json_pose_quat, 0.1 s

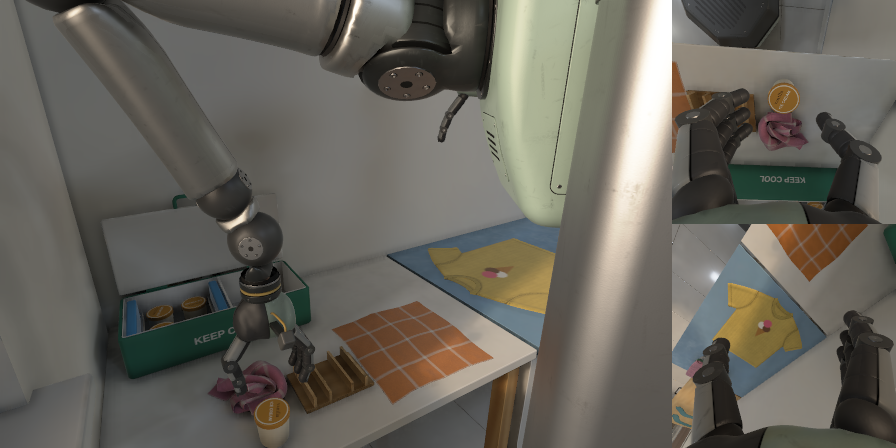R 551 103 460, 0 0 -100, 0 100 0, 126, tips 0 -75 145, 23 74 147, 0 74 147, -23 74 147. L 33 441 146, -1 0 -100, -64 77 1, 78, tips 0 48 145, 23 -47 147, 0 -48 147, -23 -46 147. Base. Camera -415 216 573, 92 22 -34, 22 -97 -3
{"right": {"position": [0.551, 0.103, 0.460], "rotation": [0.001, 0.000, -1.000, 0.002], "gripper": 0.126, "thumb": [0.000, -0.075, 0.145], "index": [0.023, 0.074, 0.147], "middle": [0.000, 0.074, 0.147], "ring": [-0.023, 0.074, 0.147]}, "left": {"position": [0.033, 0.441, 0.146], "rotation": [0.006, 0.341, -0.940, -0.002], "gripper": 0.078, "thumb": [0.000, 0.048, 0.145], "index": [0.023, -0.047, 0.147], "middle": [0.000, -0.048, 0.147], "ring": [-0.023, -0.046, 0.147]}, "base": [0.000, 0.000, 0.000]}

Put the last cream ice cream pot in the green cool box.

{"right": {"rotation": [0.001, 0.000, -1.000, 0.001]}, "left": {"position": [0.034, 0.442, 0.141], "rotation": [0.006, 0.342, -0.940, -0.002], "middle": [0.000, -0.047, 0.147]}}
